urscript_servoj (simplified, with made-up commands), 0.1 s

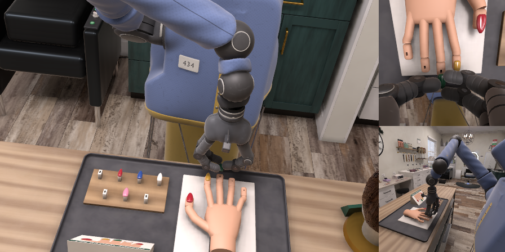R joints 135 10 -108 126 -56 31 -62, 492 102 64, 0 0 -100, 0 -100 0, 1, tips 0 -13 158, 15 11 160, -15 10 160. Torso joints 454. Base. Camera 1332 109 936, -74 -9 -66, -19 98 8
servoj([2.3643, 0.1797, -1.8886, 2.1984, -0.9694, 0.5326, -1.0864])
rq_move(253)
set_thumb([0.000, -0.013, 0.158])
set_index([0.015, 0.011, 0.160])
set_middle([-0.015, 0.010, 0.160])
set_torso([0.454])
set_base([0.000, 0.000, 0.0000])

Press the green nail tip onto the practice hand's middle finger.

servoj([2.3574, 0.1766, -1.8932, 2.1942, -0.9692, 0.5257, -1.0860])
rq_move(255)
set_thumb([0.000, -0.011, 0.157])
set_index([0.015, 0.009, 0.159])
set_middle([-0.015, 0.008, 0.159])
set_base([0.000, 0.000, -0.0005])
